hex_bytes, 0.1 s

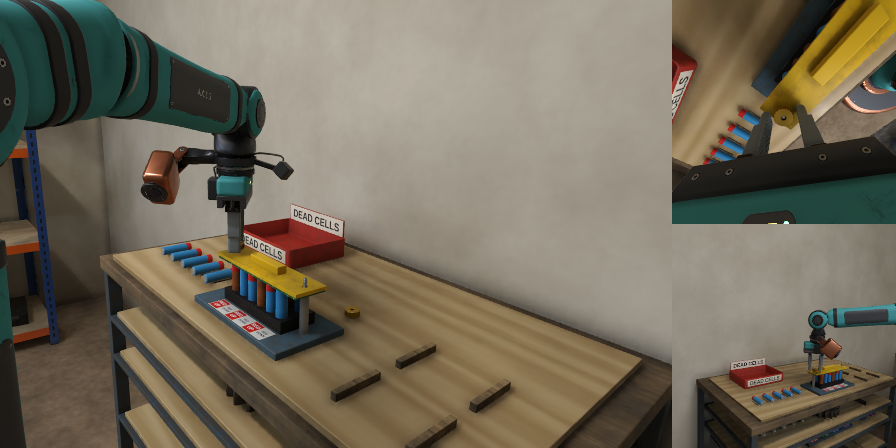R -164 260 812, 0 100 -1, 7 -1 -100, 35. Base. Camera 377, 1 26 97, 100 -5 0

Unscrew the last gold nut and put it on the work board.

8008008007FD7FFA99ADE800800800
